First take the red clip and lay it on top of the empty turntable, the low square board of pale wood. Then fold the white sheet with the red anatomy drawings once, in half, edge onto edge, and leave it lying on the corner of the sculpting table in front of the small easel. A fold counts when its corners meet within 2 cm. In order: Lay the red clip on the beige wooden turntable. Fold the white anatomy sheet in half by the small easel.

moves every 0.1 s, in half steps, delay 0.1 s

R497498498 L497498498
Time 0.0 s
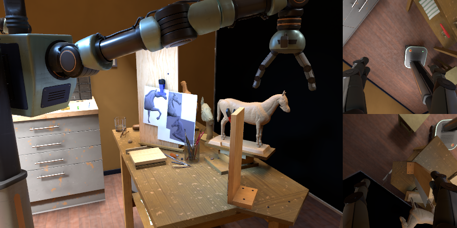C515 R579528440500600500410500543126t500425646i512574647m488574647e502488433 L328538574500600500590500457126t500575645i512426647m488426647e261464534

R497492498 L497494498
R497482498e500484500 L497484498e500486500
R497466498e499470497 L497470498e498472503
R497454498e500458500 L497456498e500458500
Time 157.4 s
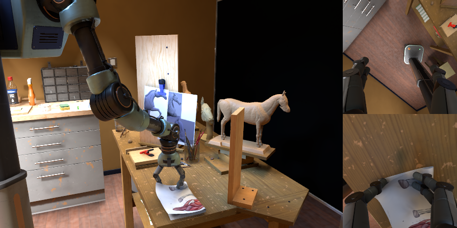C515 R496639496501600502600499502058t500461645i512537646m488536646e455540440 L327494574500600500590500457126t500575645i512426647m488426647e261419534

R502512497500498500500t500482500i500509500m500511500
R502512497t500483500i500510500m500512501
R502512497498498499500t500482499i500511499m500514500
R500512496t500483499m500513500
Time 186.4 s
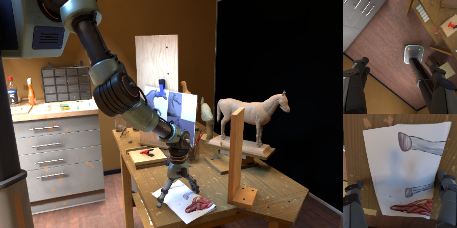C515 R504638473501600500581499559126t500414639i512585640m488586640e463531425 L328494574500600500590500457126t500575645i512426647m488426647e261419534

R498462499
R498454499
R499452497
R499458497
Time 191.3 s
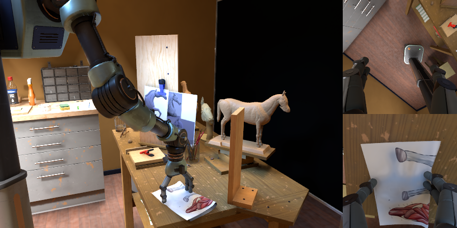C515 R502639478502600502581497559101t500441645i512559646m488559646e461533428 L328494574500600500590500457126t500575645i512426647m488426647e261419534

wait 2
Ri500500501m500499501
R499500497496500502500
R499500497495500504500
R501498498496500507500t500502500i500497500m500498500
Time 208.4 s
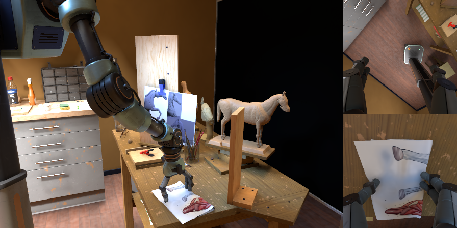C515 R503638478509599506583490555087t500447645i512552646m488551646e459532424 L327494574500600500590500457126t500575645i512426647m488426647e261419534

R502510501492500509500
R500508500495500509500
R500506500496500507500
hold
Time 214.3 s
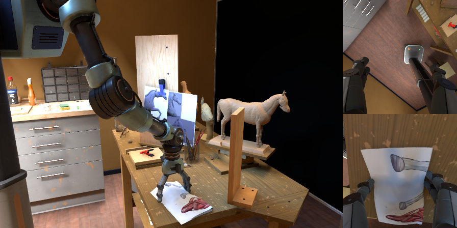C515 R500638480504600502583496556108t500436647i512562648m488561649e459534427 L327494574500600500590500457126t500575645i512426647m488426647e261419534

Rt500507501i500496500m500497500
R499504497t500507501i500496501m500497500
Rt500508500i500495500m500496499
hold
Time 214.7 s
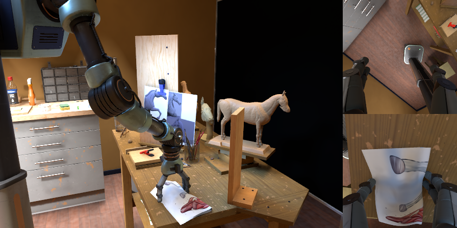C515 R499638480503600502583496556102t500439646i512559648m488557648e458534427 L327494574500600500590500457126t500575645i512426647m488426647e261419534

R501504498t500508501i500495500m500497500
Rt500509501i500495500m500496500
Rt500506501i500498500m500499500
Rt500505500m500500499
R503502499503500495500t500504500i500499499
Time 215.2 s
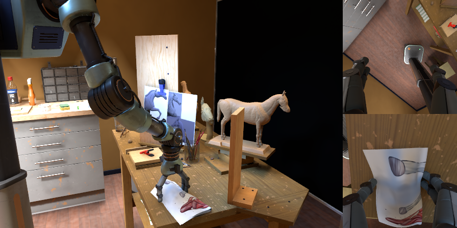C515 R499638480504600502583496556097t500441646i512556648m488555648e458534427 L327494574500600500590500457126t500575645i512426647m488426647e261419534

Rt500502500i500501499m500502499
R504502500t500499500i500504499m500505499
R506504501503500499500t500495500i500507500m500508500
R506504501t500499500i500503500m500504500
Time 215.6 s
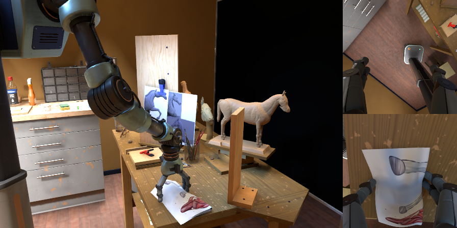C515 R500638480505600503583495556106t500437645i512561646m488560647e458534427 L327494574500600500590500457126t500575645i512426647m488426647e261419534

R504502500t500494500i500506500m500507500
R503502499t500497500i500503500m500503500
R504502500t500494500i500507500m500505500
Rt500496500
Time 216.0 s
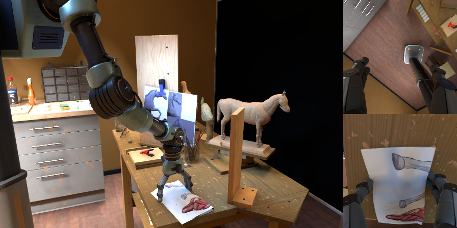C515 R501639481504600503583495556118t500432645i512568646m488567647e459534427 L328494574500600500590500457126t500575645i512426647m488426647e261419534

R501502498t500497500i500502500
Ri500498500
hold
Rt500500501
R499502497
Rt500501501
Rt500499500i500502500m500502500
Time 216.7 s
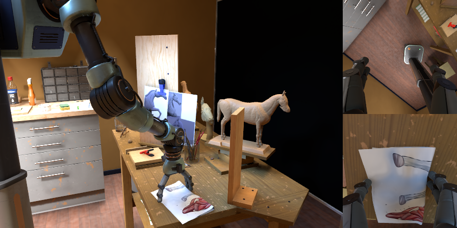C515 R501638481504600503583495556122t500429645i512568646m488568647e459534428 L327494574500600500590500457126t500575645i512426647m488426647e261419534

R501502498
hold
R499500497503500495500
R499498497505500491500
R498496496506500490500t500501501
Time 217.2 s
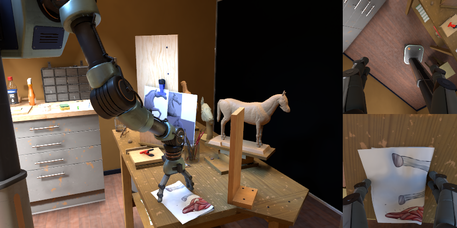C515 R501638481506600504583493556125t500428645i512570646m488570647e459534427 L328494574500600500590500457126t500575645i512426647m488426647e261419534

R498496496508500491500
R498498496
R499500497503500495500
hold
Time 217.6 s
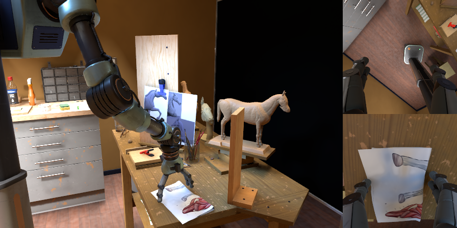C515 R501637481510599507582488556125t500428646i512570646m488570647e458533424 L327494574500600500590500457126t500575645i512426647m488426647e261419534

hold
R498504496500500500500t500504500i500498500m500498500
R498506496t500504501i500496501m500497501
R498506496499502502500t500508503i500494502m500494502
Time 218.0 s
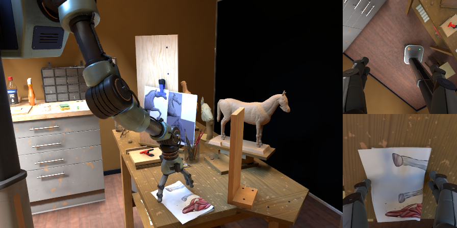C515 R501637481510599506582488556123t500429645i512569646m488569647e457533424 L327494574500600500590500457126t500575645i512426647m488426647e261419534

R496506495499502502500t500507502m500495501
R498508496499500502500t500508502i500495501m500495501
R498508496499500502500t500504501i500498500m500499500
R498508496498500503500t500507501i500496500m500497500
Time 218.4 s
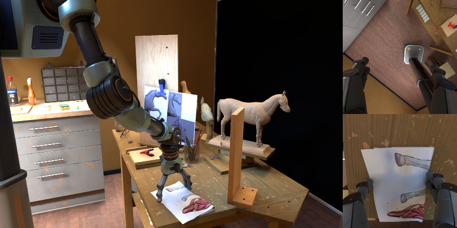C515 R500638480507600504583492556114t500433646i512563648m488563648e458534426 L327494574500600500590500457126t500575645i512426647m488426647e261419534

R498510496497500505500t500507501
R498510496497500505500t500507501i500496500m500497500
R498510496498500503500t500507501i500495501m500497500
R498508496499500502500t500507501i500494501m500497500
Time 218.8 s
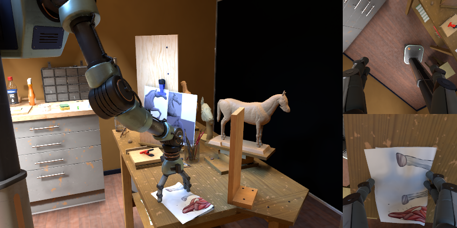C515 R500638480503600502583497556108t500436647i512563647m488561648e459534428 L327494574500600500590500457126t500575645i512426647m488426647e261419534

R498508496499500502500i500494501m500496500
Rt500506500
Rt500506500i500493500m500496500
Rt500507500m500496500
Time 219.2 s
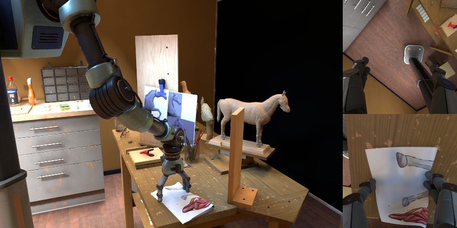C515 R499639480502600501583498556104t500439646i512561647m488559648e459534428 L327494574500600500590500457126t500575645i512426647m488426647e261419534

Ri500493500m500496500
Rt500507501i500493501m500495500
Rt500506501m500497500
Rt500504500i500495500
Rt500503500i500497500m500499500
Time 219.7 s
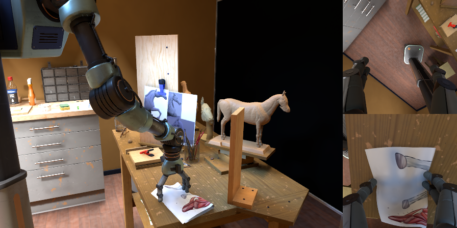C515 R499639480502600501583498556099t500441646i512557647m488557647e459534428 L327494574500600500590500457126t500575645i512426647m488426647e261419534

Ri500498500
Rt500502500
R504504498498502503500i500499500m500499500
R504504500497502505500t500501500m500500499
R504502500497500505500t500505501i500496501m500497501
R504500500496500507500t500509501i500493501m500494501
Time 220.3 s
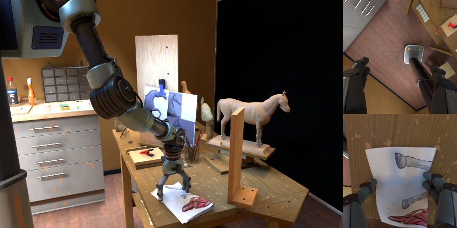C515 R500639480500600500583500555099t500441645i512557646m488557646e460535429 L327494574500600500590500457126t500575645i512426647m488426647e261419534

R506500501496500507500t500513501i500490501m500491501
R506502501494500506500
Rt500508500i500492501m500493501
R501504498t500506499i500492500m500494500
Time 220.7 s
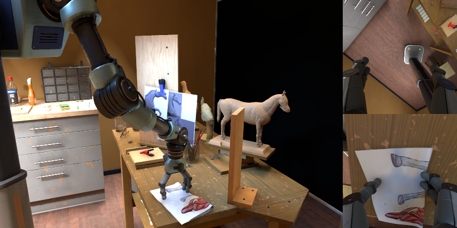C515 R501638481498600498583503556080t500453646i512550647m488550647e461535432 L327494574500600500590500457126t500575645i512426647m488426647e261419534

R501504498498500503500t500505499i500492500m500494500
R502504497t500505500i500492500m500493500
R502504497t500505500i500492500m500493500
R502504497t500493500i500502500m500502500
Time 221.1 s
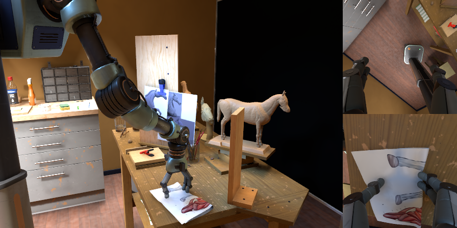C515 R502638482497600498583504556068t500459646i512545647m488545647e462535433 L327494574500600500590500457126t500575645i512426647m488426647e261419534

Ri500505500m500505500
Ri500506500m500506500
R499504497i500506500m500506500
R501500498500500500500
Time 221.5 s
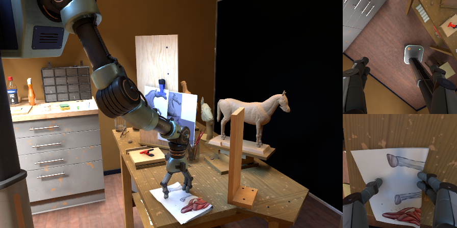C515 R502638481497600497583504556077t500452646i512546647m488546646e462535433 L327494574500600500590500457126t500575645i512426647m488426647e261419534

hold
Rm500503500
hold
hold
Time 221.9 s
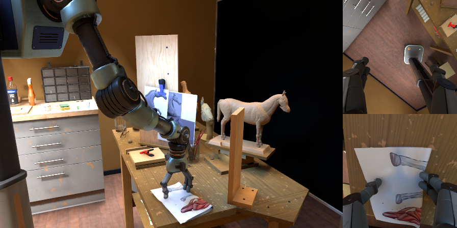C515 R502638482497600498583504556080t500452646i512549647m488549646e462535433 L328494574500600500590500457126t500575645i512426647m488426647e261419534

R499496497501500498500i500501500
R501492498504500498500t500499500
R501488498504500498500i500499500
R500488500503502495500t500497500i500501500m500501500
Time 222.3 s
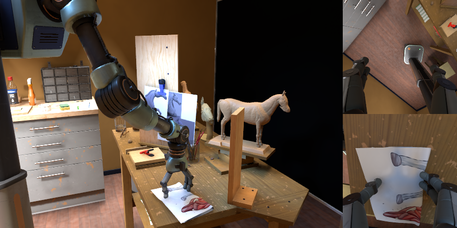C515 R502637482499600499583501556082t500451646i512550647m488550646e462534430 L328494574500600500590500457126t500575645i512426647m488426647e261419534

R498492499
R497496498501500498500t500495500i500503500m500503500
R496496500
Rt500497500i500503500m500503500
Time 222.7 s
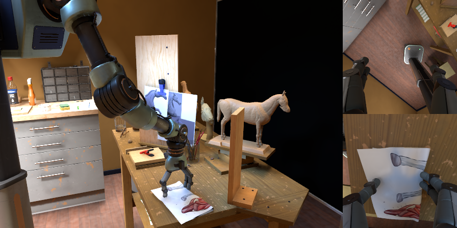C515 R502636482501600500583499555088t500447646i512552647m488552646e461534429 L328494574500600500590500457126t500575645i512426647m488426647e261419534

R497498501501500498500t500497500i500504500m500503500
R496500500m500503500
R495498501t500495500i500505500m500505500
Rt500497500i500503500m500503500
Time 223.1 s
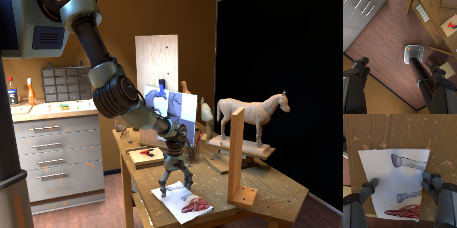C515 R501636482501600501583499555096t500443646i512556647m488556647e461534429 L328494574500600500590500457126t500575645i512426647m488426647e261419534

R496498500501500498500t500495500i500505500m500505500
R496498500t500497500i500503500m500503500
R496498500t500495500i500505500m500505500
R496498500t500497500i500503500m500503500
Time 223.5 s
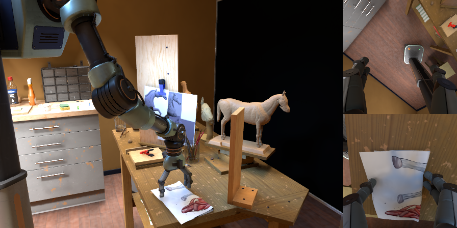C515 R501635483502600501583498555105t500438646i512561647m488561647e460534428 L328494574500600500590500457126t500575645i512426647m488426647e261419534

R496500500503500499500t500494500i500505500m500506500
R496498500t500497500i500503500m500503500
R496498500t500495500i500505500m500505500
R497498501t500497500i500503500m500503500
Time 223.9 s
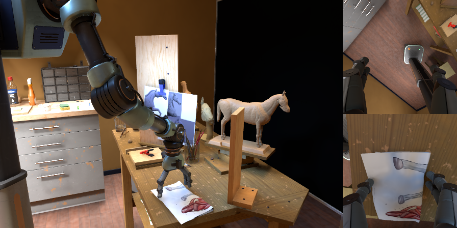C515 R500635483503600502583497555116t500433646i512566647m488566647e460534427 L328494574500600500590500457126t500575645i512426647m488426647e261419534

R497498501t500496500i500504500m500504500
R497498501501500498500
hold
hold
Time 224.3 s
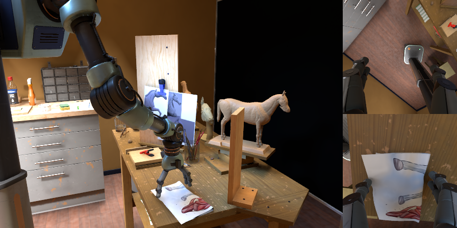C515 R500635483503600502583496555124t500429646i512570647m488570647e459534427 L328494574500600500590500457126t500575645i512426647m488426647e261419534

R500498500
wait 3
R498502496501500498500
R496504495503500495500
R494508494504500493500
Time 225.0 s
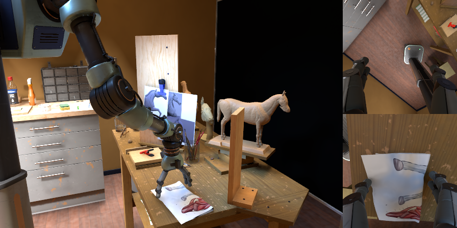C515 R499636483505600503583494555124t500429646i512570647m488570647e458534427 L328494574500600500590500457126t500575645i512426647m488426647e261419534

R496508495507500492500
R496506495507500492500
R497504498504500493500
hold
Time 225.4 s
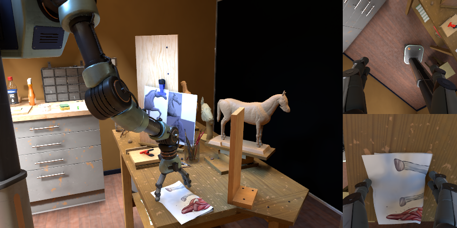C515 R499637483510599507583488555124t500428646i512570647m488570647e456534425 L328494574500600500590500457126t500575645i512426647m488426647e261419534

hold
hold
R499504497t500502500
R498504496t500504501i500497501m500497501
R496504495t500509502i500494502m500493502
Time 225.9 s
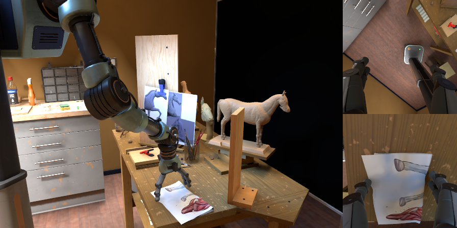C515 R499637483510599506583488555124t500429645i512570647m488570647e456534425 L328494574500600500590500457126t500575645i512426647m488426647e261419534

R494506494500500500500i500493502m500493502
R496508495499500502500t500512503i500492502m500492502
R498508496499500502500t500508502i500496500m500496500
R499508497499500502500t500510502i500495500m500495500
